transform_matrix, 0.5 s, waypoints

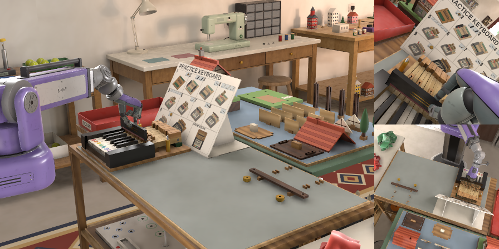R 523 360 116, 1 -1 -100, 100 8 1, 0, tips 16 42 121, 16 62 122, 7 32 70, -8 28 64, -17 31 56. Base. Camera -86 -1384 714, 41 86 -31, 90 -44 -4
matrix: -0.078 0.997 0.012 0.523 0.997 0.078 -0.009 0.360 -0.010 0.011 -1.000 0.116; gripper: 0.000; thumb: 0.016 0.042 0.121; index: 0.016 0.062 0.122; middle: 0.007 0.032 0.070; ring: -0.008 0.028 0.064; little: -0.017 0.031 0.056
base: 0.000 0.000 0.000

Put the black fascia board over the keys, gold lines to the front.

matrix: -0.087 0.996 0.035 0.522 0.996 0.086 0.004 0.358 0.001 0.035 -0.999 0.116; thumb: 0.018 0.058 0.114; index: 0.018 0.049 0.119; middle: 0.007 0.032 0.069; ring: -0.009 0.029 0.063; little: -0.016 0.031 0.057
